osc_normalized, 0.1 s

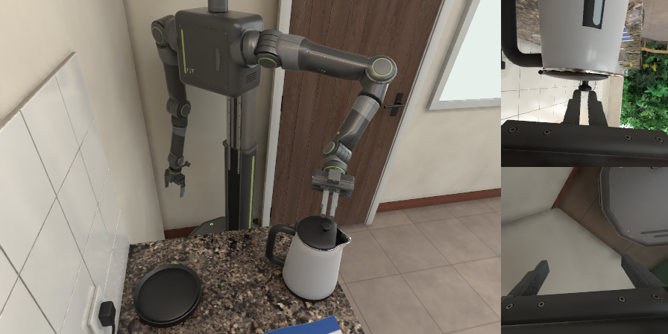R 88 -306 600, 10 -10 -99, 5 99 -9, 110. L 378 613 1144, 91 27 -32, -28 96 1, 10. Camera 993 743 1688, -70 -43 -57, -54 84 4

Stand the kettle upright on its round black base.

[-0.001, -0.006, -0.003, 0.000, 0.000, 0.000, -1.00, -0.004, -0.124, -0.005, 0.075, 0.042, -0.019, 0.21]
